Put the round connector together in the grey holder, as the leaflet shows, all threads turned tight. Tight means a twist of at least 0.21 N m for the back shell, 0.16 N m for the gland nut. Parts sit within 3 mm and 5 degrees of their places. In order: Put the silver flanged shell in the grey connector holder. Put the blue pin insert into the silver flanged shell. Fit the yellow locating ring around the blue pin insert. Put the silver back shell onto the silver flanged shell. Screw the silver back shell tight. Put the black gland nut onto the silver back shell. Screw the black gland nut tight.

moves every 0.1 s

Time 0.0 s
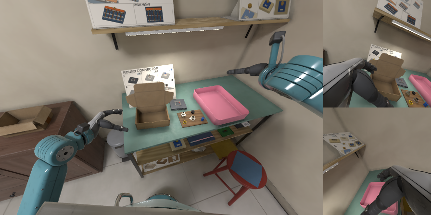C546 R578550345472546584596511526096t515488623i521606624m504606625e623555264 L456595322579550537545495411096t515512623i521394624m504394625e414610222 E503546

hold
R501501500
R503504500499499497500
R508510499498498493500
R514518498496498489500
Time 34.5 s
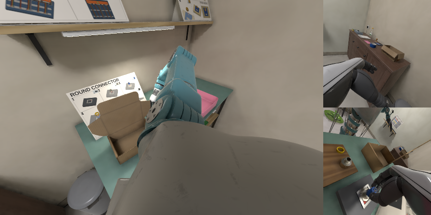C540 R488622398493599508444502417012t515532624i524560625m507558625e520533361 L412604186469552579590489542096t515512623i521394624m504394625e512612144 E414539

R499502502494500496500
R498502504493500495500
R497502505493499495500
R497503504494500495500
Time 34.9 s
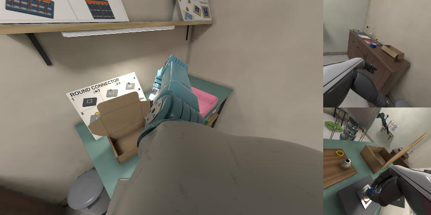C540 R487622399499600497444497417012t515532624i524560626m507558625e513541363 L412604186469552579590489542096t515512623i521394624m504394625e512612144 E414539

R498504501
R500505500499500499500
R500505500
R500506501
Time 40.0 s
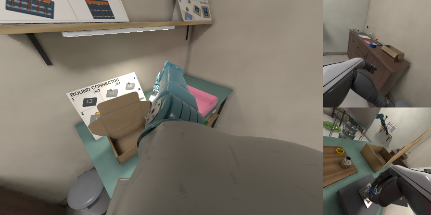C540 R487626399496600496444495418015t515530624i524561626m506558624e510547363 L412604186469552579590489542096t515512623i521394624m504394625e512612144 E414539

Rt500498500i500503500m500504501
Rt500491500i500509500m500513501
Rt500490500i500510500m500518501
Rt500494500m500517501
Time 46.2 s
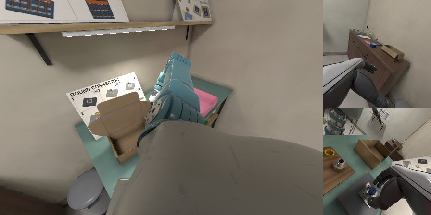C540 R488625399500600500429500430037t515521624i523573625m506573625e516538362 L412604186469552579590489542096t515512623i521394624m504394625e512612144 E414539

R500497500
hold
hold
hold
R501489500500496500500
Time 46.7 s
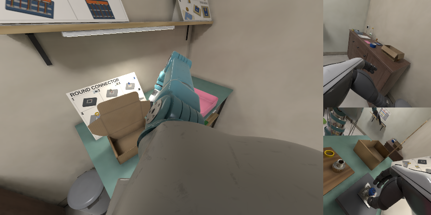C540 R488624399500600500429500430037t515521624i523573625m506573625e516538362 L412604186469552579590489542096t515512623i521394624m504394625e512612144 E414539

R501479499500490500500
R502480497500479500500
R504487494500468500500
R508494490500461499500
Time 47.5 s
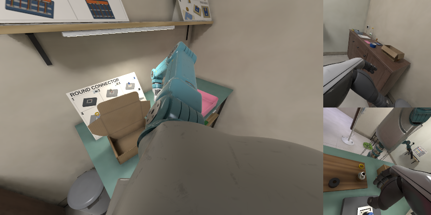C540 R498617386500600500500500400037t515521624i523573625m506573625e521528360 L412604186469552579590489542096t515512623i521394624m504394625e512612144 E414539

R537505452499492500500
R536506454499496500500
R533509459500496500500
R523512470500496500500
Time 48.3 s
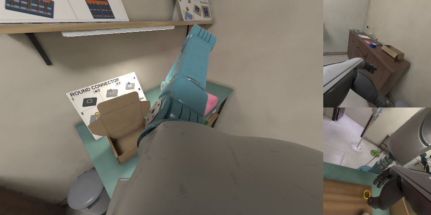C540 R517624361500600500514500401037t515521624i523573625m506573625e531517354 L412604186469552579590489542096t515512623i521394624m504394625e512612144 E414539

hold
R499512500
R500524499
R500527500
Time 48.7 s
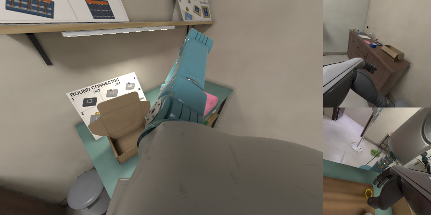C540 R517629361501600500514500401037t515521624i523573625m506573625e529521356 L412604186469552579590489542096t515512623i521394624m504394625e512612144 E414539

R500523500
R500513500
R500504500
hold
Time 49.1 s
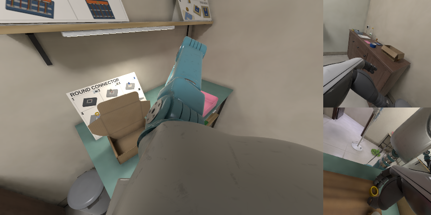C540 R517635361501600500514500401037t515521624i523573625m506573625e526525358 L412604186469552579590489542096t515512623i521394624m504394625e512612144 E414539

Rt501499501
Rt501502501i500497500m501498501
Rt501508500i500492500m501493500
Rt500511500i500488500m500489500
Rt500505499i500498499m500498499
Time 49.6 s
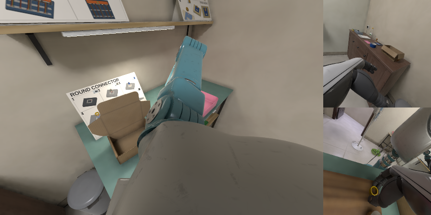C540 R517635362500600500514500401023t515526625i524564626m506565625e527525358 L412604186469552579590489542096t515512623i521394624m504394625e512612144 E414539

Rt501512498i500496499m500496499
R500502499t502518495i499494498m500494498
R500500499i499492498
R500491499m499493498
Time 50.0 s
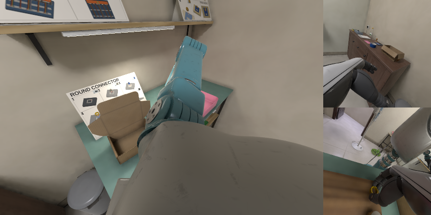C540 R517635361500600500514500401018t515531624i524564625m507565625e527525358 L412604186469552579590489542096t515512623i521394624m504394625e512612144 E414539

R500480500t501514496
R500468500e514478489
R498462502500500501500
R489467514501500502500
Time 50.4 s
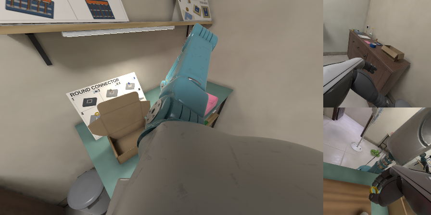C540 R516621362500600501514501401018t515531624i524564625m506564625e531516354 L412604186469552579590489542096t515512623i521394624m504394625e512612144 E414539

R479476527502500502500
R471487537503500502500
R466496542504500502500
R465501544504500503500
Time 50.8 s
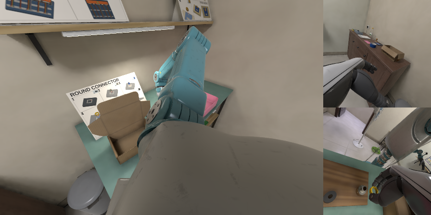C540 R503616379496600505514506401018t515531624i524564625m506564625e527519356 L412604186469552579590489542096t515512623i521394624m504394625e512612144 E414539

R465502543504500503500
R468505540505500503500
R472508535505500503500
R480511525505500503500
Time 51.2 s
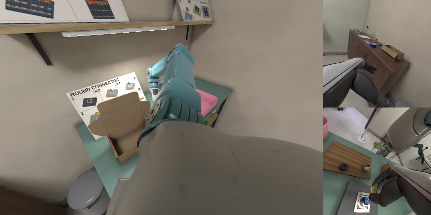C540 R490618395492599511514512402018t515531624i524564625m506564625e517531361 L412604186469552579590489542096t515512623i521394624m504394625e512612144 E414539

R489512514504500503500
R495508506503500502500
hold
Rt500513496
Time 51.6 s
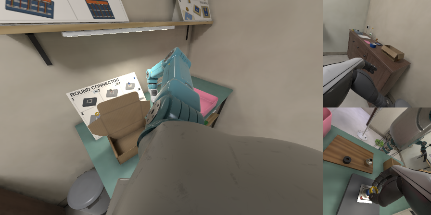C540 R488621398490599514513515402018t515531624i524564625m506564625e515535362 L412604186469552579590489542096t515512623i521394624m504394625e512612144 E414539

hold
hold
R501501501
hold
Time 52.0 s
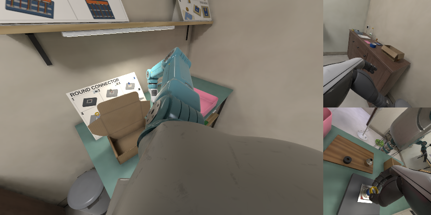C540 R488621398490598514513515402018t515531624i524564625m506564625e515535362 L412604186469552579590489542096t515512623i521394624m504394625e512612144 E414539

R500501501499500500500
R500502501
R500503500499500500500
R501503500
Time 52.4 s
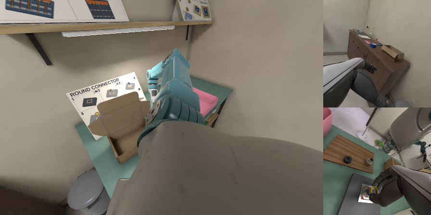C540 R488622398490599513513514402018t515531624i524564625m506564625e514536362 L412604186469552579590489542096t515512623i521394624m504394625e512612144 E414539

R500503500
R500502501
R499502502
R499501502
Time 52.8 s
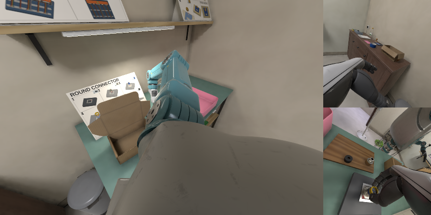C540 R488623399490599513513514402018t515531624i524564625m506564625e513537363 L412604186469552579590489542096t515512623i521394624m504394625e512612144 E414539

R498501502498500498500
R498501503496500497500
R498502503494500496500
R499502502493500494500
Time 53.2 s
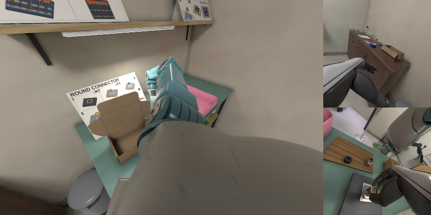C540 R488623399495600506514506401018t515531624i524564625m506564625e509544363 L412604186469552579590489542096t515512623i521394624m504394625e512612144 E414539

R499502501493500494500
R499503500494500496500
R500504499497500498500
R500505500
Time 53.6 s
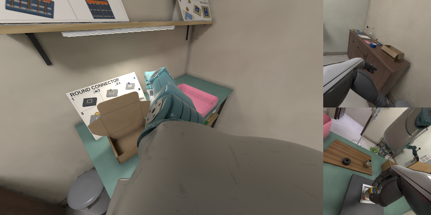C540 R488625399500600499514499401018t515531624i524564625m506564625e501554362 L412604186469552579590489542096t515512623i521394624m504394625e512612144 E414539

hold
hold
R500500500
hold
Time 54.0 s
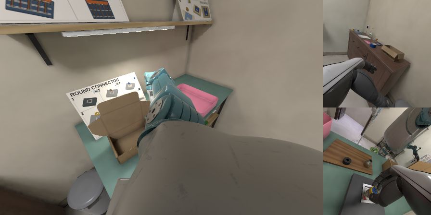C540 R487625399500600499514499401018t515531624i524564625m506564625e500555362 L412604186469552579590489542096t515512623i521394624m504394625e512612144 E414539

hold
R500501500t500510498i499494499m500495498
Rt500503499i500498499m500498499
Rt500499500i500501500m500501500
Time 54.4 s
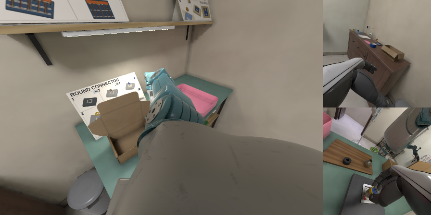C540 R488625399500600499514499401019t514530624i524564625m506564625e500555362 L412604186469552579590489542096t515512623i521394624m504394625e512612144 E414539

R500500500t500499500i500502500m500502500
R500499500t500499500i500502500m500502500
R500498500t500498500i500503500m500502500
R500497500t500494500i500506500m500505500
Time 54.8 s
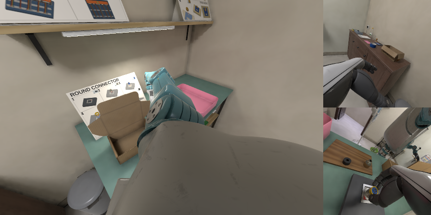C540 R488625399500600499514499401024t514528624i524567625m506567625e500554362 L412604186469552579590489542096t515512623i521394624m504394625e512612144 E414539

R500495500t500490500i500510500m500509500
R501489499500499500500t501491500
R504484496501498500500
R511485487501497500500m501502500
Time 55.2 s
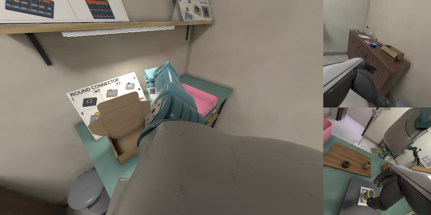C540 R489620398500600500516500401042t515518624i524576625m506576625e505548363 L412604186469552579590489542096t515512623i521394624m504394625e512612144 E414539

R519488478500495500500
R526493471500493500500
R531500466500492500500e531462492
R532505463499491501500e527470491
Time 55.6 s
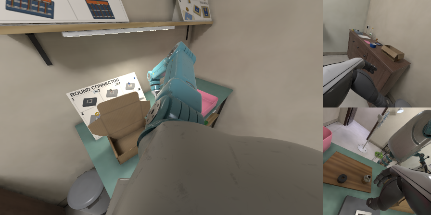C540 R500618385500600501527501404043t515518624i524576625m507576625e519530361 L412604186469552579590489542096t515512623i521394624m504394625e512612144 E414539

R530509465499492501500e521477491
R523512474499494500500
R514514485499495500500
R507512493
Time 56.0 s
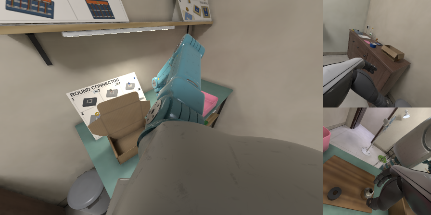C540 R509624375499600500535500406043t515518624i524576625m507576625e524524359 L412604186469552579590489542096t515512623i521394624m504394625e512612144 E414539

hold
hold
hold
R500509500
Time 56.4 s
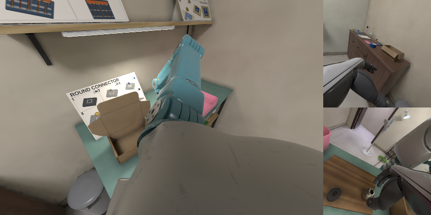C540 R509625375500600500535500406043t515518624i524576625m507576625e524524359 L412604186469552579590489542096t515512623i521394624m504394625e512612144 E414539

R500519500
R499522500
R499519500
R500511500
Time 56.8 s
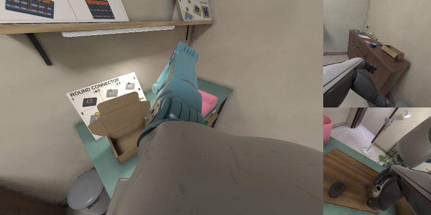C540 R509633375500600500535500406043t515518624i524576625m507576625e521530361 L412604186469552579590489542096t515512623i521394624m504394625e512612144 E414539

hold
hold
R500500500t500503500i500498500m500498500
Rt500509500i500493500m500492500
Rt500511500i500489500m500489500
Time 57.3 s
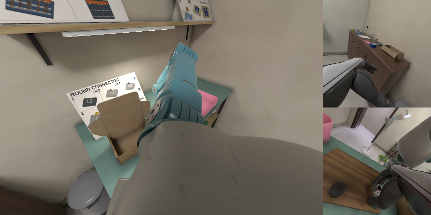C540 R509633375500600500535500406034t515523624i524572625m507571625e520530361 L412604186469552579590489542096t515512623i521394624m504394625e512612144 E414539

Rt500504500i500499500m500499500
Rt501515496i499494499m499494498
Rt503528490i498488496m499489495
R500499500t503533486i498482495m499484493
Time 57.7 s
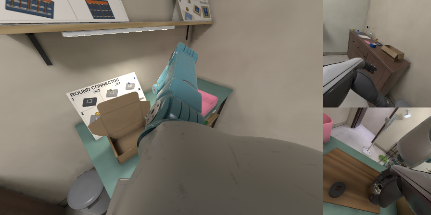C540 R509633375500600500535500406024t516530623i524569625m506569624e520530361 L412604186469552579590489542096t515512623i521394624m504394625e512612144 E414539

R500491500500499499500
R499481502500497500500t503531487i498481494m500483493
R494471507500492500500
R487466514501487501500t503529488i497482495m500484494
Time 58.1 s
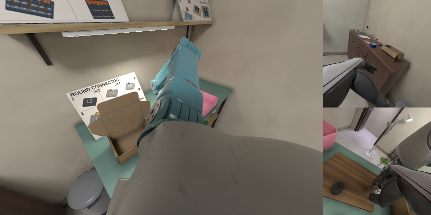C540 R507624377500600500543500410023t516530623i524568625m506568624e522526360 L412604186469552579590489542096t515512623i521394624m504394625e512612144 E414539

R478472524502480501500t502527489i497484495m499485495
R471481532502474502500t502525491i498485496m499487496
R470489533502469502500t502523492i498486496m500488496
R473493530503465502500t501521493i498487497
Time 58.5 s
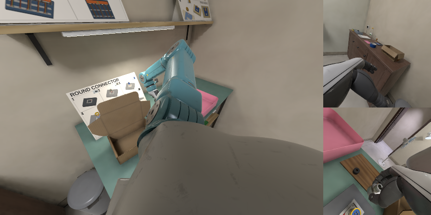C540 R495616390496600502575504434024t516529624i524568625m506568625e518528361 L412604186469552579590489542096t515512623i521394624m504394625e512612143 E414539

R479496523504464501500t501520493i498488497m500489496
R485498516504464501500t501519493i498489497m500490496e499505501
R489501511504466501500t501519494e503498499
R492503508504470501500e503495499
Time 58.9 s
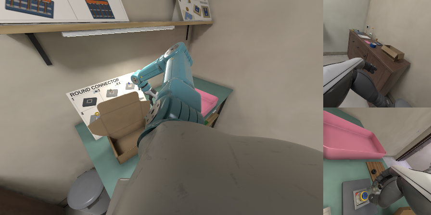C540 R489616397493600505598508481024t515529624i524568625m506568625e516531361 L412604186469552579590489542096t515512623i521394624m504394625e512612144 E414539

R495507505504478501500t502521493i498488497m500489496
R497510502503487502500t502523492
R499507501502494501500
Ri499487496
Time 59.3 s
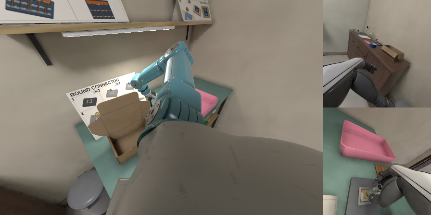C540 R488619398490599507600510499024t515529624i524568625m507568625e517530361 L412604186469552579590489542096t515512623i521394624m504394625e512612144 E414539

hold
hold
R500502500500500499500
R500503500501500498500
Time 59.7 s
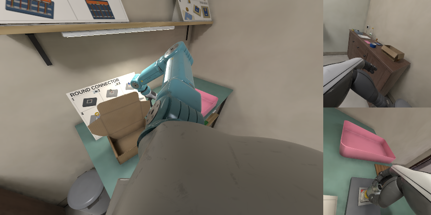C540 R488619398491599507600509499024t515529624i525568625m507568625e516530361 L412604186469552579590489542096t515512623i521394624m504394625e512612144 E414539

R499503500501500498500
R499503499501500498500
R500503500
R500503500
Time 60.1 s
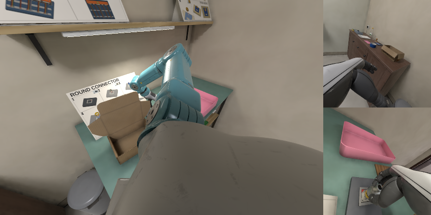C540 R488621398494599509600507499024t515529624i525568625m507568625e515532362 L412604186469552579590489542096t515512623i521394624m504394625e512612144 E414539

R500503500
R499502500
R499501501
R498501501
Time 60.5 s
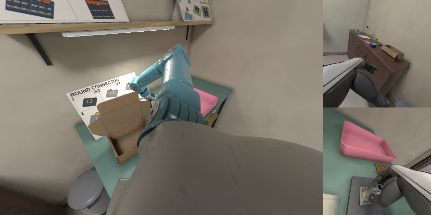C540 R487622398494599509600507499024t515529624i525568625m507568625e515532362 L412604186469552579590489542096t515512623i521394624m504394625e512612144 E414539

R498501501499500498500
R498501501498500497500
R498501502497500496500
R499501501496500495500
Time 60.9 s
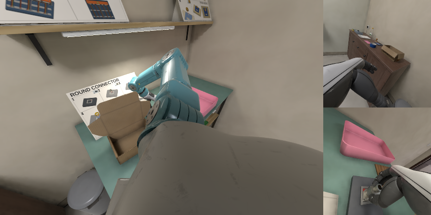C540 R487622399499600505600501499024t515528624i525567625m507568625e513535363 L412604186469552579590489542096t515512623i521394624m504394625e512612144 E414539

R499502500497500495500
R500502500498500495500
R500503500
R500504500
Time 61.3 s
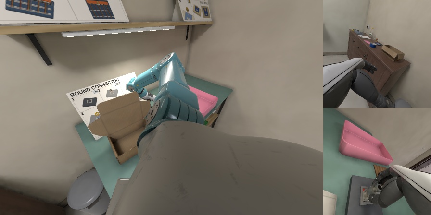C540 R487623398504600502600496499024t515528624i525567625m507568625e510539363 L412604186469552579590489542096t515512623i521394624m504394625e512612144 E414539

R500504500
R500504500t503522492
hold
hold
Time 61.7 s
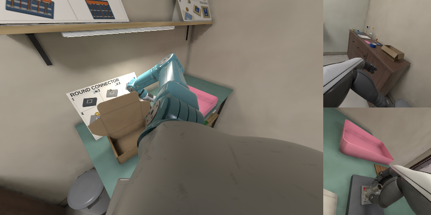C540 R487625399504600502600496499024t515529623i525568625m507568625e509540363 L412604186469552579590489542096t515512623i521394624m504394625e512612144 E414539

R500500500499500500500
Rt503523492i497488496
R500500500500500500500
Re503504500 Le500501500
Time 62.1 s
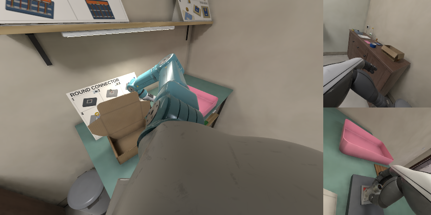C540 R487625399504600502600496499024t515528623i524568625m507568625e509540363 L412604186469552579590489542096t515512623i521394624m504394625e512612144 E414539

Rt503524492i498487496m499488496
Rt504525491i498486496
hold
Rt503525491e503504500 Le500500499
